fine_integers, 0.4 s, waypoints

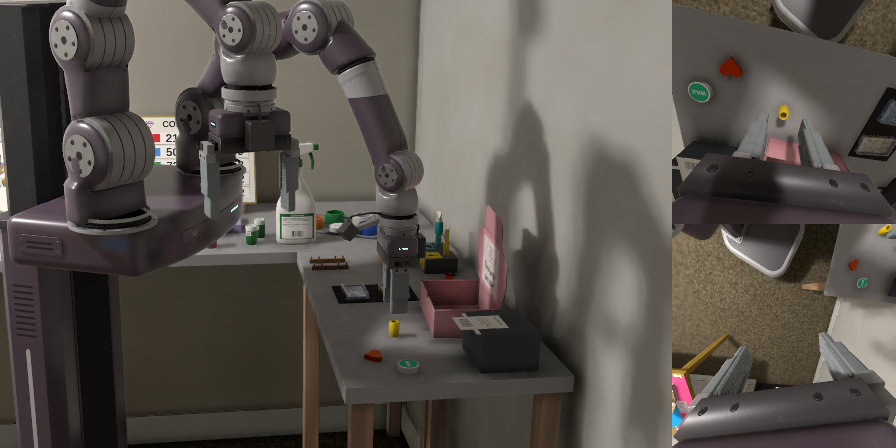R 309 -276 1006, -1 0 -100, 77 64 0, 94. L 444 55 769, 0 2 -100, -40 92 1, 43. Base. Camera 692 -1314 1288, -24 93 -27, 97 25 1
30873,-27559,100641,-13237,-28421,9,9400,44396,5541,76904,-6439,30667,263,4289,0,0,0

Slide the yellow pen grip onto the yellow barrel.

30900,-27559,100629,-13235,-28414,16,9400,44378,5508,72282,-6308,30793,-20,4289,-8,-10,-1
